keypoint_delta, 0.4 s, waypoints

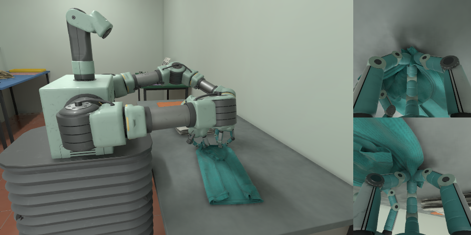R 135 453 920, 28 91 31, -50 -14 85, 3, tips 0 -11 143, 9 5 143, -8 4 143. L 230 458 927, 0 100 0, 100 0 2, 5, tips 0 11 143, 8 -5 142, -8 -5 142. Base. Camera 473, 1 32 95, 100 -2 0

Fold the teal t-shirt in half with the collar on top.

R502500500505501494496499508t500517490i476487482m523487482 L500501500504501500495501500t500482490i479512484m522513484 B500500500
